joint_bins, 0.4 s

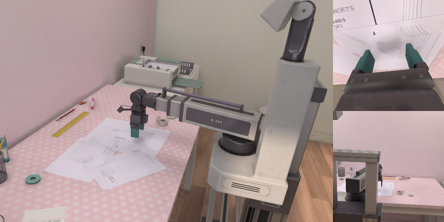R joints 11 45 45 0 -90 -13, 529 -96 50, -1 0 -100, 2 -100 0, 78. Torso joints 523. Camera 144 1109 724, 18 -90 -40, -97 -23 8

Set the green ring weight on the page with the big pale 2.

94 145 145 128 130 161 212 128
